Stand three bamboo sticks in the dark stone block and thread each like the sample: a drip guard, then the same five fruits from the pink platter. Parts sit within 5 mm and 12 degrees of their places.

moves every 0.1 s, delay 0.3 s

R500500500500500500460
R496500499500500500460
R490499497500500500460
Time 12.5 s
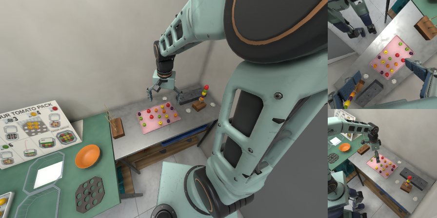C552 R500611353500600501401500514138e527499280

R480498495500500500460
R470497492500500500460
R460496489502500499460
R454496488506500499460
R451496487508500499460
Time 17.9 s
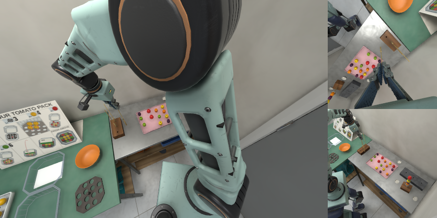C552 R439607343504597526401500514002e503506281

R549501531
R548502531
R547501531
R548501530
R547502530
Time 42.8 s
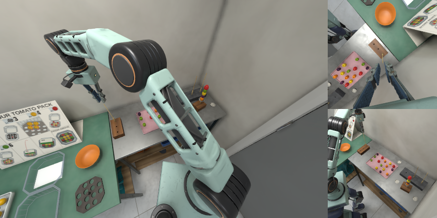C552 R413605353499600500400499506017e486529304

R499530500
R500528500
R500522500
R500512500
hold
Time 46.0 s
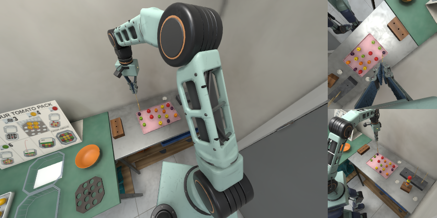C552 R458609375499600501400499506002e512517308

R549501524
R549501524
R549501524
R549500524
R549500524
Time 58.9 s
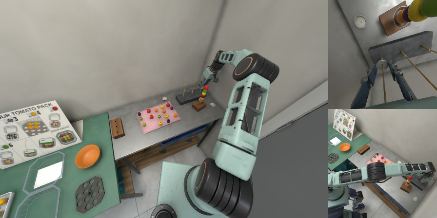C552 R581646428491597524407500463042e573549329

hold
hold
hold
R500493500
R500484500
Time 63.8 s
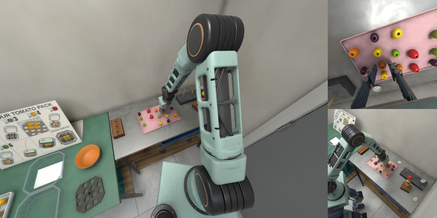C552 R500665378490596525407500463039e526522319

R500500500500500500482
hold
hold
hold
hold
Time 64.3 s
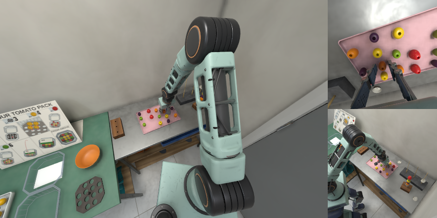C552 R500666378490596525407500463039e526523319

hold
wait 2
R500493500
R500484500
R502472501
R505462503
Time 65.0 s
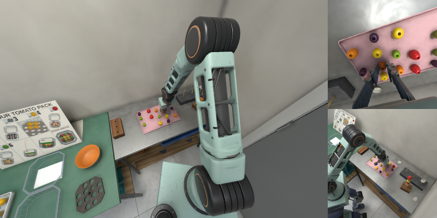C552 R500666378490596525407500463025e526523319

R515458509
R525458515e533486484
R533461520
R537463522
R538467522
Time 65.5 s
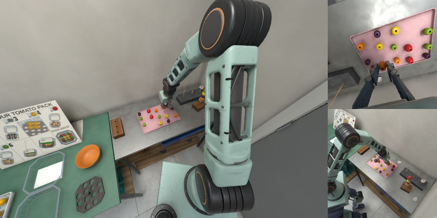C552 R503650380490596525407501463025e533515311

R538469523
R540469524
R541470525
R541472525
R541472525
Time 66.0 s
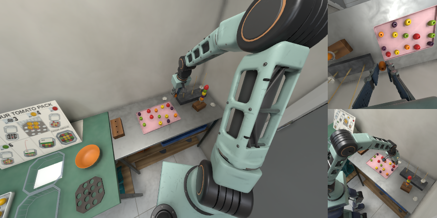C552 R523630391490596525407500463025e548511305

R541473524
R542473525
R541475526
R541476527500501499500
R541477528
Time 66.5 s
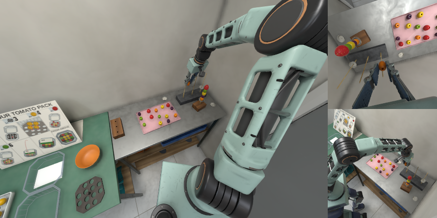C552 R545614404490596525407500463025e558514305

R543478529
R541482529
R536487527
R526493521
R516498514
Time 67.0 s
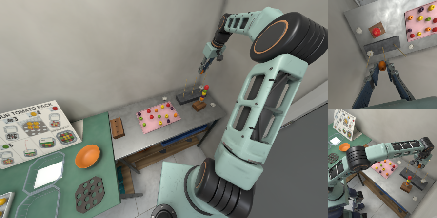C552 R568601418490597524407500463025e565524314

R507499507
hold
hold
hold
R500500500
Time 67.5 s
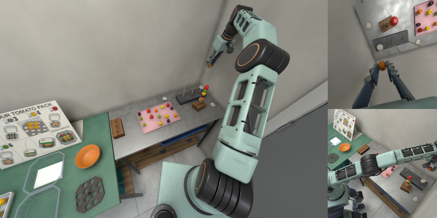C552 R581597427491597524407500463025e568538325

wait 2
R500507501
R500514501
R500523501
R500526501
R500524501
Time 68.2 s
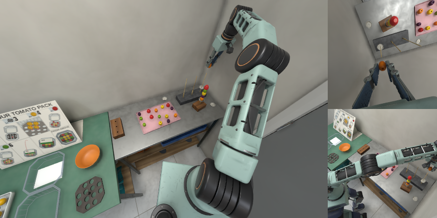C552 R581598428491596525407501463025e568538325

R501521500
R501526499
R500535500
R500545500
R500551500
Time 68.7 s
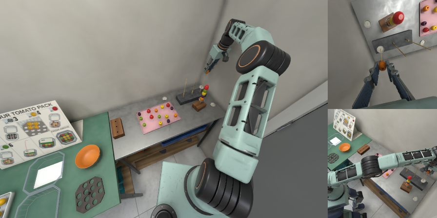C552 R580610428491596525407501463025e569539325

R500550500
R500545500e508517505
R500532500
R500520500500500500512
R500509500
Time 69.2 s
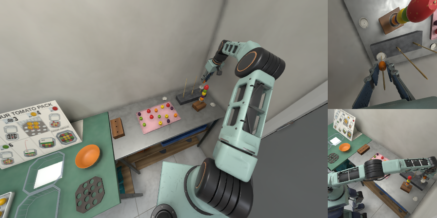C552 R581634428491597524407500463025e572545327

hold
hold
hold
hold
R500493500
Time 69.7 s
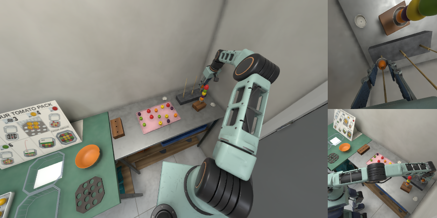C552 R581644428491597524407501463037e574550328

R500484500
R500470499
R501458497
R502451492
R504450487
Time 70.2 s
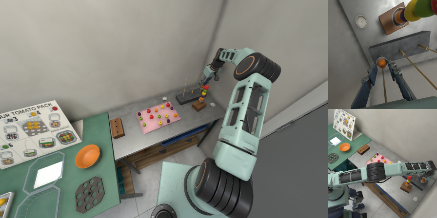C552 R581641428491597524407501463037e573548328

R506453478
R509458468
R512467459
R511476453
R503487450
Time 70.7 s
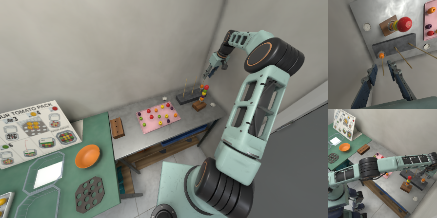C552 R582617422491596525407501463037e573534319

R493495449
R479502453
R468508458
R461512464
R458513469
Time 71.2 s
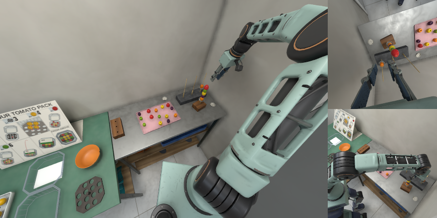C552 R584605397491596525407501463037e571514297

R455515473
R453516475
R453517478
R453517480
R452519480
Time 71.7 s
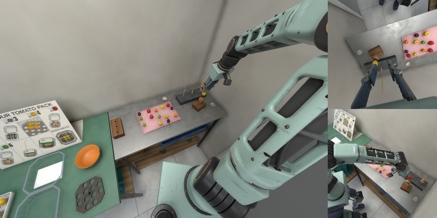C552 R564612379491596525407501463037e559503284

R453520481
R454523482500500501500
R455526482
R457529483
R459533484
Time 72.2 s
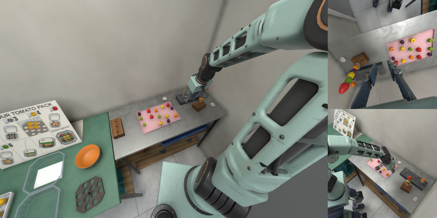C552 R538622368491596525407501463037e549500281

R463538486
R469541487
R478543491
R486542494
R493532497
